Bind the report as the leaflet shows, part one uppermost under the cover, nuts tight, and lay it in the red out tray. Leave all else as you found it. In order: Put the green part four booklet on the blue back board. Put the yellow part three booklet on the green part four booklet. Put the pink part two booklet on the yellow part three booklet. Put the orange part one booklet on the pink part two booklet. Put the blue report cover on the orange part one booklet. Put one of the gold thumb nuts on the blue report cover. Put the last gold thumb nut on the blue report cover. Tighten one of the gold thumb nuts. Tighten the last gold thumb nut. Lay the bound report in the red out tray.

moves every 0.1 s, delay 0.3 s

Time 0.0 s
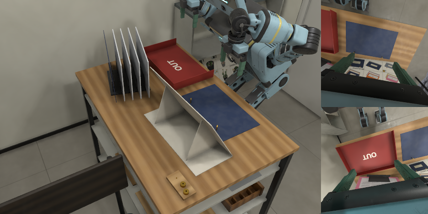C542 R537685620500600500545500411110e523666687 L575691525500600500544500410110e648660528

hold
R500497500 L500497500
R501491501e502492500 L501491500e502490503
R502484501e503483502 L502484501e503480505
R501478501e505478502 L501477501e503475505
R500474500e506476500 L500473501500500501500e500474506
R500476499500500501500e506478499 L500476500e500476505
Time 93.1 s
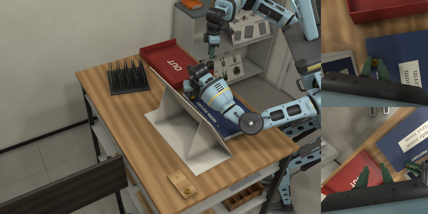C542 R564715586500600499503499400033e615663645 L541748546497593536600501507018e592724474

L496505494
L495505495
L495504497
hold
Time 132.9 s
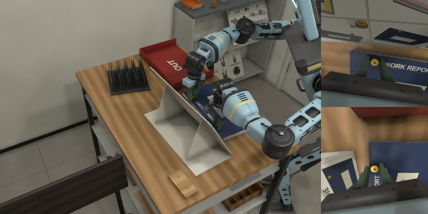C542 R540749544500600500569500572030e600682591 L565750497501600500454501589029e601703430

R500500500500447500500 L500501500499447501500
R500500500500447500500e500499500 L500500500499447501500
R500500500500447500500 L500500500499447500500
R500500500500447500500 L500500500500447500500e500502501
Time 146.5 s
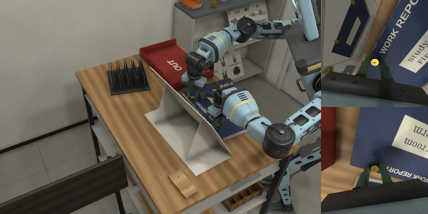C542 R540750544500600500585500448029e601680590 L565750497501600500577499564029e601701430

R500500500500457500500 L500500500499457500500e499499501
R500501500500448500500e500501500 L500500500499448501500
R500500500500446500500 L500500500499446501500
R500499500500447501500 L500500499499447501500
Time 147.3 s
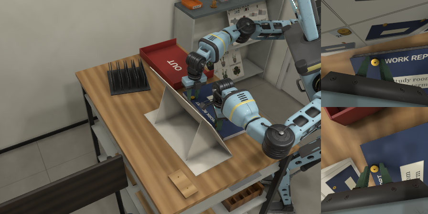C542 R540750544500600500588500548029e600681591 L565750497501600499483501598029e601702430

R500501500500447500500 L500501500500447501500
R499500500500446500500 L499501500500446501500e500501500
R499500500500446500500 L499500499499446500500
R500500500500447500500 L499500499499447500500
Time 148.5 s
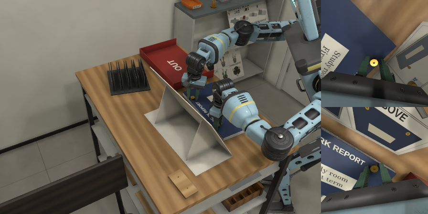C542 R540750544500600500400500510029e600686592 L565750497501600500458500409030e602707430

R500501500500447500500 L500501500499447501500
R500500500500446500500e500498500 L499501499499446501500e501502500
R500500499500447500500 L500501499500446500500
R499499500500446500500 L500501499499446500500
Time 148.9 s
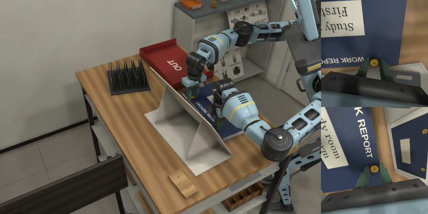C542 R540750544500600500418500443029e600686593 L565750497501600500527499404030e602707431

R500501500500446500500 L500501500499446501500
R500500500500447500500 L499501500499447501500e501503500
R500500500500451500500 L500501499499451501500
R499500500500469500500 L499501499499469500500
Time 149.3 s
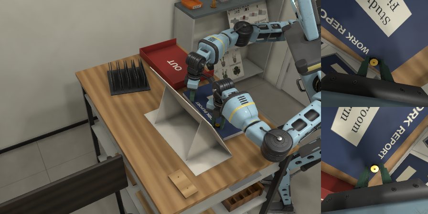C542 R540750544500600500496500400029e600687593 L565750497501600500593499464029e602710431

L500501499500489500500
hold
R500500499500500500470 L500501499500500500471
hold
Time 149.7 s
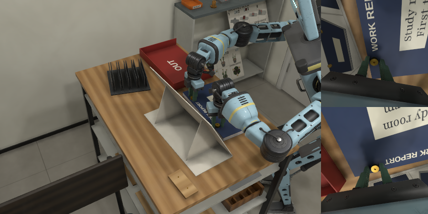C542 R540750544500600500542500409029e600687593 L565750497501600500599499510029e602710432

hold
hold
R500500501500504500500 L500500500500504500500
R500500501500521500500 L500500500500522499500
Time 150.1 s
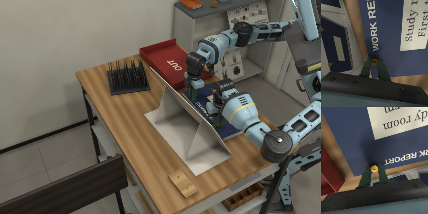C542 R540750544500600500542500409019e600687593 L565750497501600500599499511019e602710431

R500500500500539500500 L500500501500540499500
R499500500500546500500 L501500501501548499500e499494499
R500500500500548500500 L501500501501550499500
R500500500500548500500 L501500501501550498500
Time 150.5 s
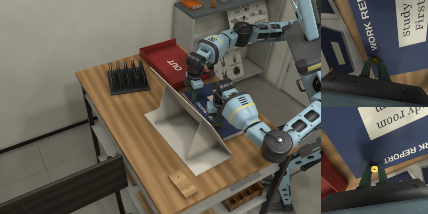C542 R540750544500600500513500401019e600687593 L565750497501600499598499480019e602710431

R500500501500548500500 L502500501501550498500
R500500501500548500500 L502500501500550498500
R500500501500545500500 L502500500500551498500e499494499
R499500501500528500500 L502500500500551498500
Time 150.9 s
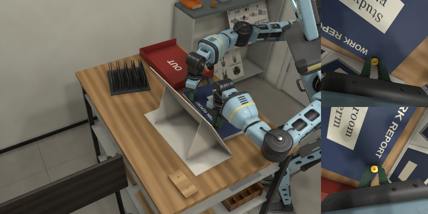C542 R540750544500600500452500412018e600687593 L564750497500600500565500424019e602708431

R500500501500510500500 L503500500500551498500
L503500499500551498500
L502500499500550498500
R499500501 L502500498500550498500e499494499
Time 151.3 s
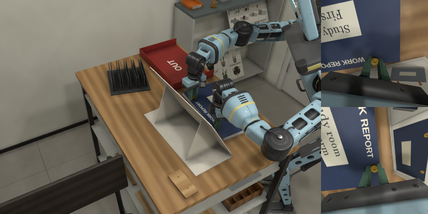C542 R540750544500600499415500447018e600686593 L564750497500600500496500400019e602707431

L502500498500547498500
L501500498499530499500
R499500501501500500500 L500500499499511500500
hold
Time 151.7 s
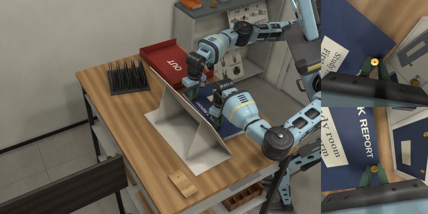C542 R541750544500600499415500448018e600686593 L565750497501600500429501430020e602705430

hold
R499500501500520500500 L500500499500517500500
R499500501500537500500e500494498 L500500499500531499500
R500500500500528500500 L499500499500524499500
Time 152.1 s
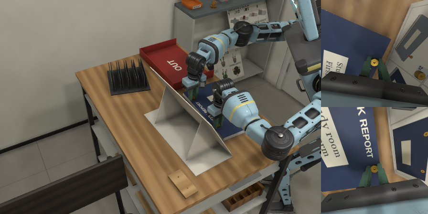C542 R540750544500600500415500448018e600687593 L565750497501600500418501443020e602705430

hold
R500500499500502500500 L500500501
L500500501
R500499499 L500499501
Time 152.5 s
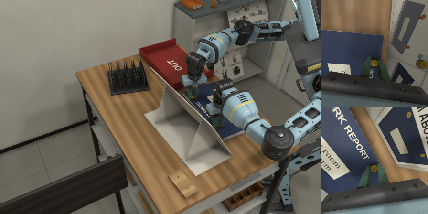C542 R540750544500600500402500481020e600685593 L565750497501600499405501470019e602704430

R499494500499500503500 L499494501499500503500
R499487500497501507500 L499487502497500507500
R498477502494501511500 L497477503495501511500
R498471504493501514500 L496471504493501514500
R498469505492502516500 L495469504492501516500e493477505
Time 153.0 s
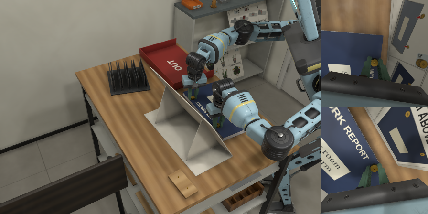C542 R540749544497600499402497481020e600682597 L565749497499600498404498471019e601703430

R499468506492502515500 L494470504493502516500e494471504
R499468506492502515500 L493470505493502516500e494470506
R499470507493503515500 L494471505493502516500e495471507
R500472507493503515500 L494473505493503515500e496471508
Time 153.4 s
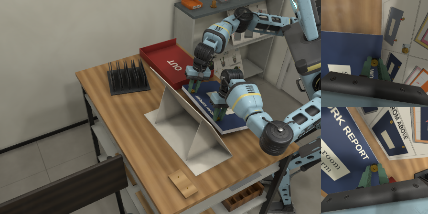C542 R539739546479597490404477485020e601674609 L564739498481598489406478474019e599698432

R500473507493503516500 L494474506494503515500e497472508
R500475508493503516500e511488524 L495475507494503516500e497474509
R501476508493503516500 L495476506494503516500e499473508
R502478507493504515500 L495477506494504516500e500473510
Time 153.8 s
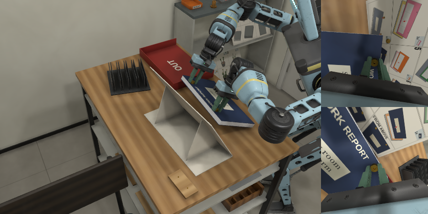C542 R539727549456588481412454492020e605665623 L561727500457588480413453482019e597685435

R503479507494504515500 L496479506494504516500e500477509
R503481507495504516500 L496481506495504516500e501478509
R504483506495504516500 L496483505495504515500e502478509
R504485505494504516500 L496485504495504515500e501484508
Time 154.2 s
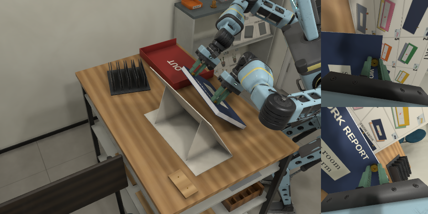C542 R539717552435572476426433502020e610660632 L558717502436572474427432492019e596673439

R504486505495504516500 L497486503495505516500
R504487504495504516500 L497487503496505516500
R504487502496504515500 L496487501496504515500
R499479499497503512500 L494479498498503511500
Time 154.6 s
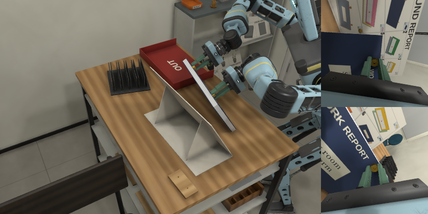C542 R540709555416549476447416514020e612663639 L556710504417549474448415504019e597664444

R494470496498501507500 L491470496499502507500
R489462494499500504500e503483494 L487462495e513482489
R484460496e504480493 L484461496
R474466503499498501500e505486499 L479467505501497501500
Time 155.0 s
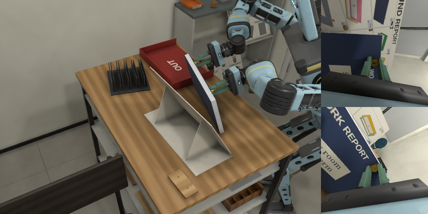C542 R540702556407530478465409521020e611665640 L553703504408531477466407511019e598662442

R465476513499496501500e505495506 L473477515501495501500
R459483521499495501500e503501507 L468483523500494501500
R457486523499494501500e502502505 L467487526500494500500
R457487523500494501500e500500500 L468488526501494500500
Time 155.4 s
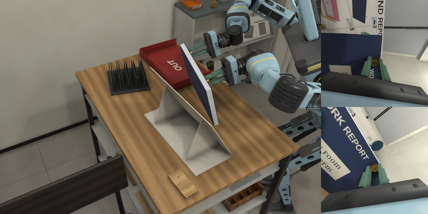C542 R530688555407529476466408520020e613659639 L544689504408529475467406511019e600656444

R460487522500495501500e498498495 L470488525501494501500
R468488518499496501500e498495492 L476489521501496501500
R478492513499497500500e498496492 L484493514501497500500
R490493506e498498495 L493495507
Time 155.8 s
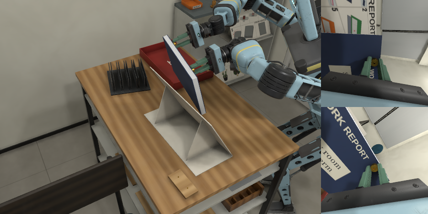C542 R513684564410529468465408517020e614659640 L531684514410529467466406508019e595655457

R498496502e499501499
Re500502501 L502498500500500501500
hold
hold
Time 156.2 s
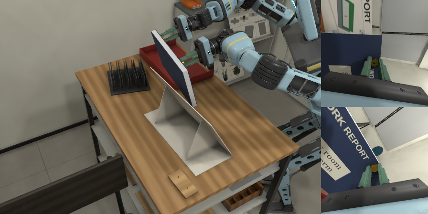C542 R502681570412529463464408516020e613657636 L522681521412529463466406506019e593655467

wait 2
B500499500
B500497502
B500495503
B501492504
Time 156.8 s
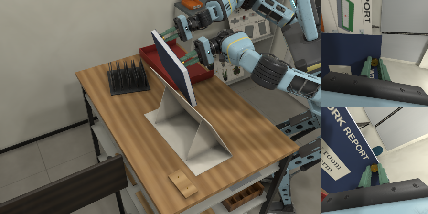C542 R503681570411529463464408516020e613658637 L522681521412529463466406507019e593655467

L502498500 B501490505
B501488507
B501486508
B501484509
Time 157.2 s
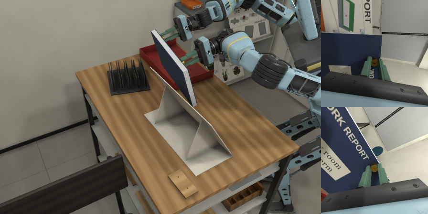C542 R502681570412529463464408515020e612658639 L523681521412529462466406506019e594655469

B501482509
B502481510
B502479512
B502476514
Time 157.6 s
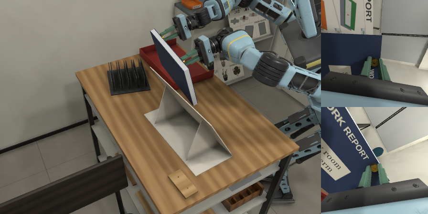C542 R502681571413529461463408514020e610658642 L523682523413529460466406505019e596655472

B502474514
B502473515
B502472515
B502471516
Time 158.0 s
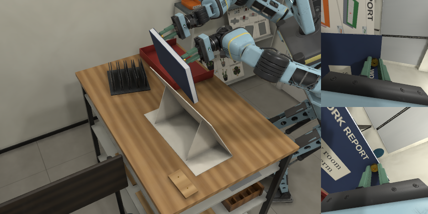C542 R501681574414529458463408513020e607658648 L524682526414529457466406504019e598655478

B503469517
B503467518
B503466519
B503465520
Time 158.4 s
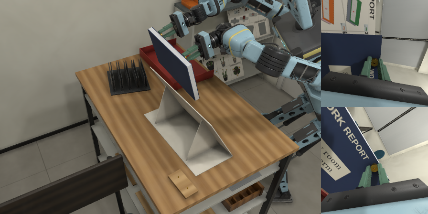C542 R500681578417529453462408511020e600658659 L526682531417529453466406502019e602655488

B503464520
B503464520
B503463521
B504461522
